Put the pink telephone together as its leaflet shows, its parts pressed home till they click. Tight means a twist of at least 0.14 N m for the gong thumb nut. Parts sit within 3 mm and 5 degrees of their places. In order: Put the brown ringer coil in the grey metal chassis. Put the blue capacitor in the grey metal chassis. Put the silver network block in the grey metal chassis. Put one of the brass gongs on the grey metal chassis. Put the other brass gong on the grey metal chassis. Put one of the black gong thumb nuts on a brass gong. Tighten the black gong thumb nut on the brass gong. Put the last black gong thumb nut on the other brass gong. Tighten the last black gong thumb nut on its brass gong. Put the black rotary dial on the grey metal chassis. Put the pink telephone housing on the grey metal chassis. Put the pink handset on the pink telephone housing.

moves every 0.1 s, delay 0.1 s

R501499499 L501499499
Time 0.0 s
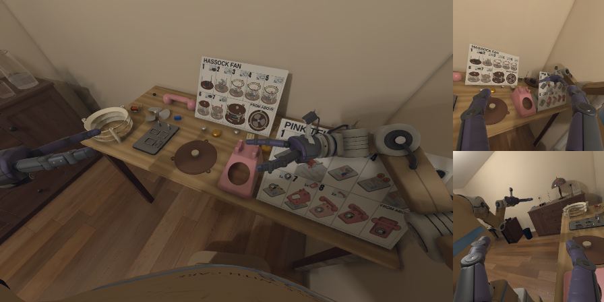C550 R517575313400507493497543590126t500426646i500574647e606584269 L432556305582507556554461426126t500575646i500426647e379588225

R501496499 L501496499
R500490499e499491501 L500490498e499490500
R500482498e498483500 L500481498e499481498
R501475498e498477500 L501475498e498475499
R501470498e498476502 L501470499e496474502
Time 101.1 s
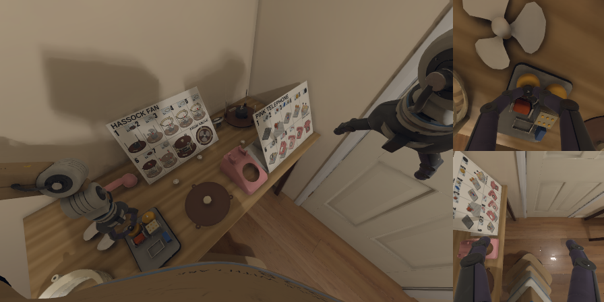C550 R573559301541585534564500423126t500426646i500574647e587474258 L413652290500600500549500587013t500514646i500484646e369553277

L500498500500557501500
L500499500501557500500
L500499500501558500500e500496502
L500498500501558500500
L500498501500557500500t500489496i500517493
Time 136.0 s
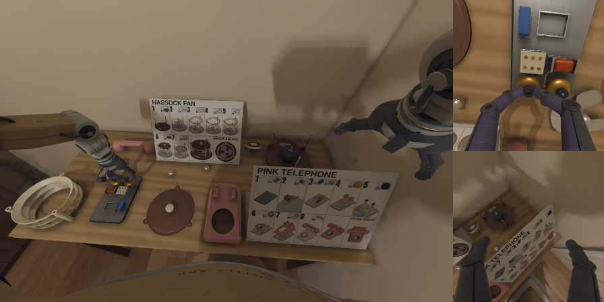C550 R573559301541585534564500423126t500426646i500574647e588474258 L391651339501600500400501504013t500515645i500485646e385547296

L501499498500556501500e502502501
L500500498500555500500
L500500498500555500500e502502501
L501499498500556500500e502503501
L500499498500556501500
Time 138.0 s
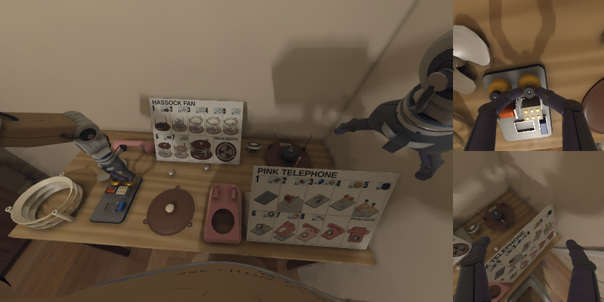C550 R573559301541585534564500423126t500426646i500574647e588474258 L391652339500600500598500480020t500519645i500482646e386544297

L501498499500496500500
L501498499500477500500t500501501i500499501
L501498498500457500500t500501501
L501498498500445500500
L500498499500442500500i500499500
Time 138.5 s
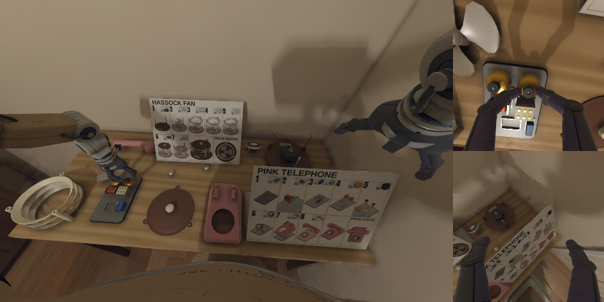C550 R573559301541585534564500423126t500426646i500574647e588474258 L391652339500600500598500521023t500520646i500480647e386546297

L501498499500443500500
L501498498500442501500
L501498498500442501500
L501498498500442500500
L501498499500443500500
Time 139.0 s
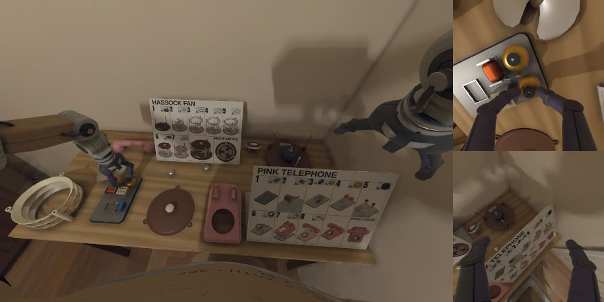C550 R573559301541585534564500423126t500426646i500574647e588474258 L391652339500600500533500595024t500521646i500480647e384550295

L501498499500442500500
L501498498500443500500
L501498498500442500500
L501498499500442500500
L501498499500443500500
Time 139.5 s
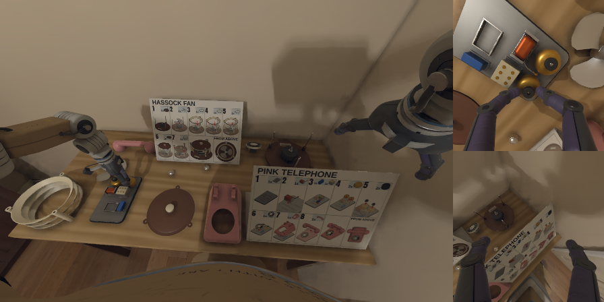C550 R573559301541585534564500423126t500426646i500574647e588474258 L391652339500600500435500576024t500521646i500480647e384554293

L501498498500443500500e502504500
L502498498500443500500
L501498498500443500500
L501498498500442500500
L501498498500443500500
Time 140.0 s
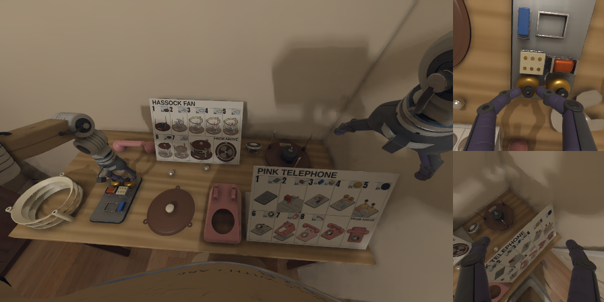C550 R573559301541585534564500423126t500426646i500574647e588474258 L391652339500600500401500484024t500521646i500480647e384558292

L501498499500443500500
L501498499500443500500
L501498498500443500500
L501498498500442500500
L501498499500443500500
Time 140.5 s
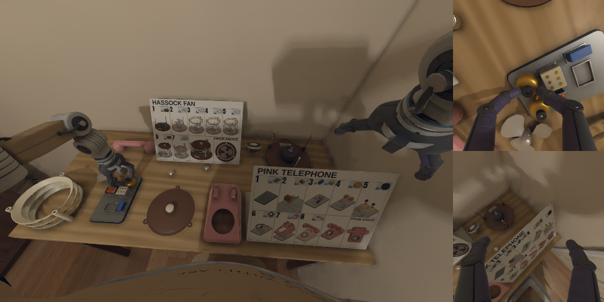C550 R573559301541585534564500423126t500426646i500574647e588474258 L391651339500600500463500407024t500521646i500480647e384561291

L501499498500443500500
L501498499501442500500t500495500i500505500e501503500
L501498498500443500500
L501498499500447500500t500495500i500505500e502500502
L501498498500465500500t500499500i500502500
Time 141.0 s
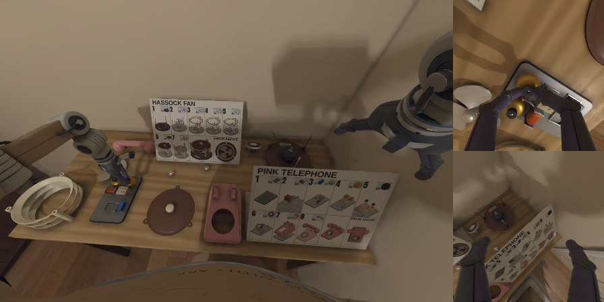C550 R573559301541585534564500423126t500426646i500574647e588474258 L391651339500600500560500420018t500517646i500483647e385564290

L501498499t500495498i500508497
Lt500489495i500517493
L501498499500500500500t500485493i500523489
Li500521490
Lt500485494i500521491
L501497498501504500500
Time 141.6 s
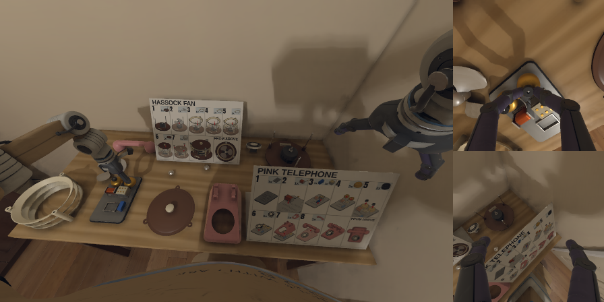C550 R573559301541585534564500423126t500426646i500574647e588474257 L391651339500600500575500434013t500515645i500485646e385564290

L501497498501523500500i500521491
L501498498500543501500t500486494
L501498499500554501500
L501498499500558500500
L501497498500559500500
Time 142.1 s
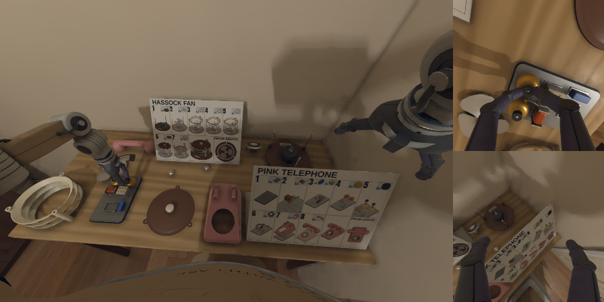C550 R573559301541585534564500423126t500426646i500574647e588474257 L391652339500600500524500403013t500514645i500485646e384562290

L501497498500558500500
L501498498500557500500
L501498498500558500500
L501497498500557501500
L501497498500558501500
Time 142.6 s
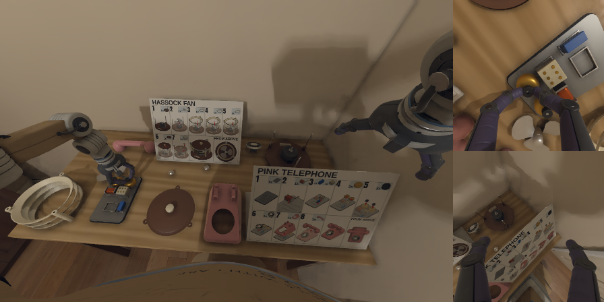C550 R573559301541585534564500423126t500426646i500574647e588474257 L391651339500600500429501429013t500514645i500484646e383559291

L501498498500559500500e502490505
L501498498500557500500
L501497498500557501500
L500498498500557501500
L500498498500559500500
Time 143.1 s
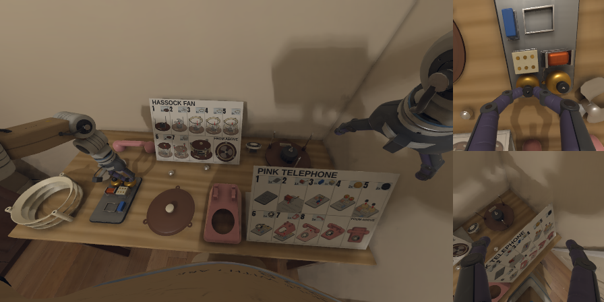C550 R573559301541585534564500423126t500426646i500574647e588474257 L391652339500600500403500524013t500514645i500485646e383555292

L500497498500558500500
L500497498500557501500
L500498498500557501500
L500498498500558501500
L500497498501558501500
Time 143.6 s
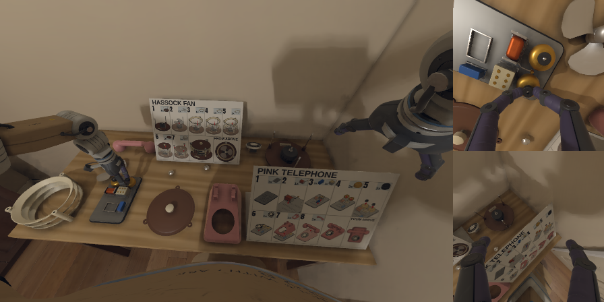C550 R573559301541585534564500423126t500426646i500574647e588474257 L391652339500600499471501596013t500514645i500485646e384552294

L500497498501558500500
L500498498500558500500e505490506
L500498499500559501500
L500497499500558501500
L500497499500558500500
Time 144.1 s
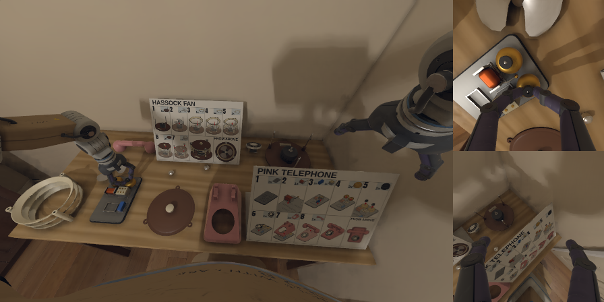C550 R573559301541585534564500423126t500426646i500574647e588474258 L391652339500600500567500574013t500515646i500485646e385548296

L500498499501558500500t500489496i500517493e502496503
L500497499501558500500t500496499i500506498
L500497499501554500500t500501500i500499500
L501498500500534500500t500503500i500497500
Lt500503499i500496500
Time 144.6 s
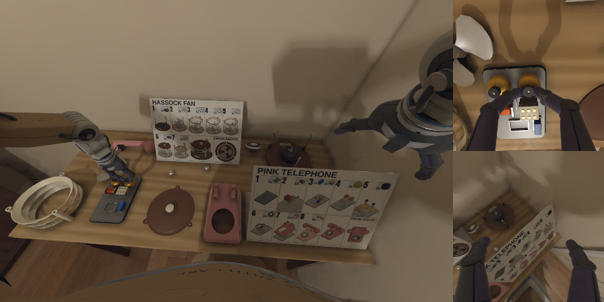C550 R573559301541585534564500423126t500426646i500574647e588474258 L391652339500600500599500485016t500517646i500484647e386544297

L501498499500502500500
hold
L501498498500496500500t500501500
L501498498500477500500t500501500i500499500
L501498499500456500500
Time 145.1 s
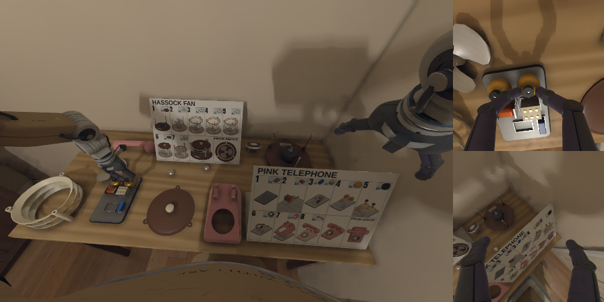C550 R573559301541585534564500423126t500426646i500574647e588474258 L391652339500600500599500485022t500519645i500480647e386544297

L500498499500445500500
L500498498500443501500t500501501
L501498498500442500500
L501498499500441500500
L501499499500443500500
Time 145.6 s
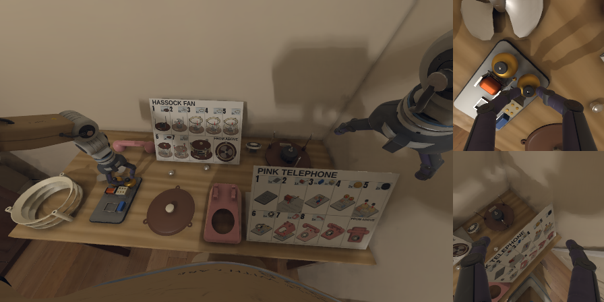C550 R573559301541585534564500423126t500426646i500574647e588474258 L391651339500600500568500573024t500521646i500480647e384548295

L501499498500442500500
L501498498500443500500
L501498498500443500500
L501498498500443500500
L501498498500443500500
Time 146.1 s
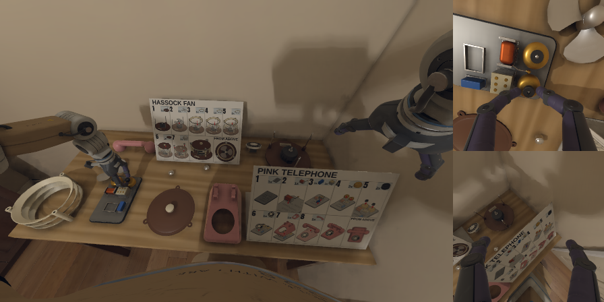C550 R573559301541585534564500423126t500426646i500574647e588474258 L391652339500600500472500596024t500521646i500480647e383552293

L501498499500442500500
L501498499500443500500
L501498499500443500500
L501498498500442500500
L501499498500443500500
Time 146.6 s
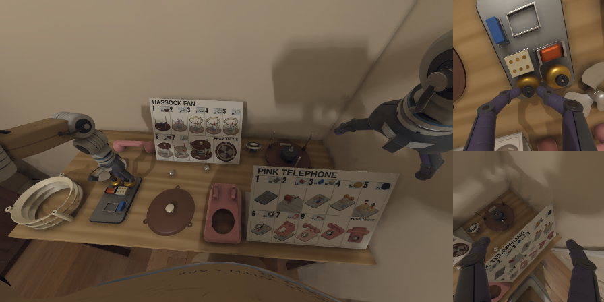C550 R573559301541585534564500423126t500426646i500574647e588474258 L391651339500600500403500526024t500521646i500480647e383556292

L501499498500442500500e503505501
L501498498500442499500
L501498499500442500500
L500498498500442500500
L501498498500442500500
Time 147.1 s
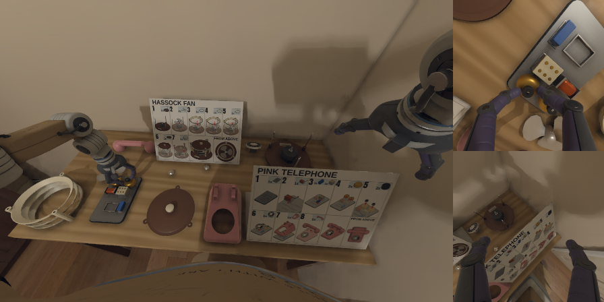C550 R573559301541585534564500423126t500426646i500574647e588474258 L391651339500600500429500430024t500521646i500480647e383559291

L501498499500443500500
L502498499500444500500
L501498499500443500500
L501498498501443500500t500494500i500505500
L501499498500443500500e502501501
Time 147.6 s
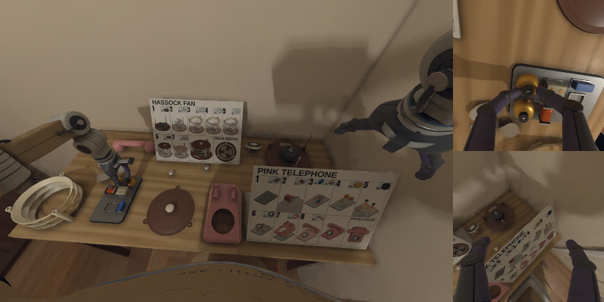C550 R573559301541585534564500423126t500426646i500574647e588474258 L391651339500600500523500403024t500521646i500480647e384563290

L501498498500447500500t500494500i500505500
L501498499500466500500t500498499i500503499
L501498499500486500500t500493497i500510496
Lt500488494i500519492
Lt500486493i500521490
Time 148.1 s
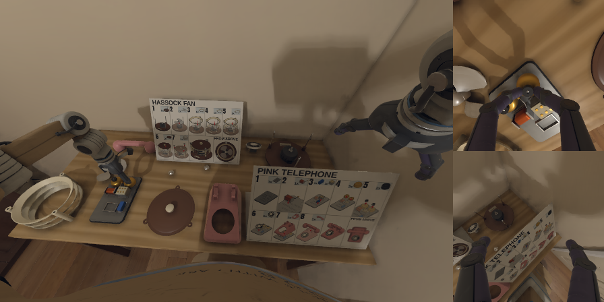C550 R573559301541585534564500423126t500426646i500574647e588474258 L391652339500600500576499435015t500515646i500484646e385564290

L501498498501505501500t500485493i500522490
L501497498501523501500i500521491
L500497498500544500500
L500497499500556500500
L501497499500557500500
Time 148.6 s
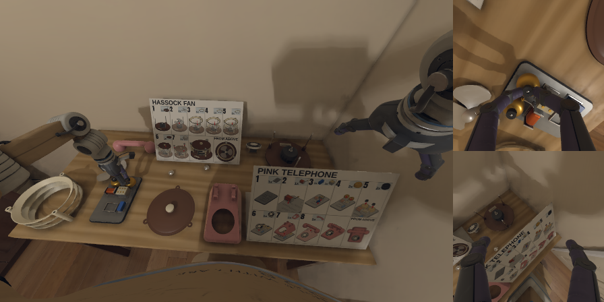C550 R573559301541585534564500423126t500426646i500574647e588474257 L391652338500600500542500409013t500514645i500484646e384563290

L501497498500557500500e500491505
L501497498500557500500
L501497498500558500500
L501497498500557500500
L501498498500558500500
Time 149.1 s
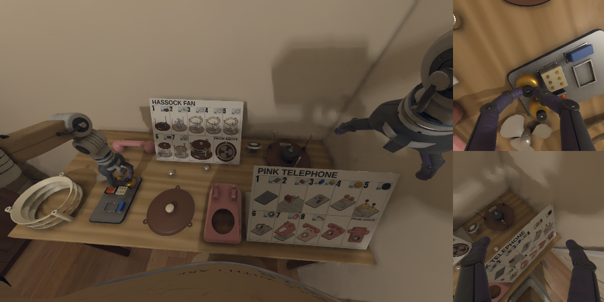C550 R573559301541585534564500423126t500426646i500574647e588474257 L391651338500600500444500417013t500514645i500484646e383559290

L501497498500557501500
L500497498500558501500
L500497498500558500500
L500498499500557500500
L500497499500557501500e504490506
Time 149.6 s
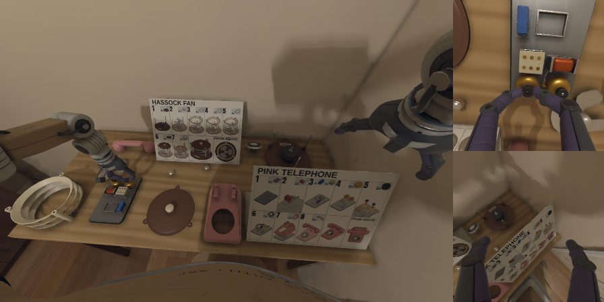C550 R573559301541585534564500423126t500426646i500574647e588473257 L391651339501600500400501505013t500514645i500484646e383556292

L500497499500558501500
L500497498500558501500
L501498498500557500500
L500498498500557500500
L500497499501557500500
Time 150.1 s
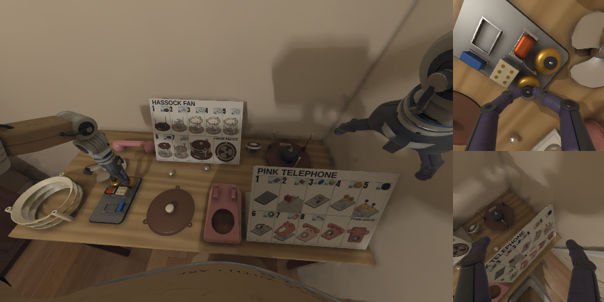C550 R573559301541585534564500423126t500426646i500574647e588474257 L391652339501600499452501588013t500514645i500484646e384552294

L500497498501558501500
L500497498501558501500
L501497499500558501500
L501498499500557500500
L501497499500558500500
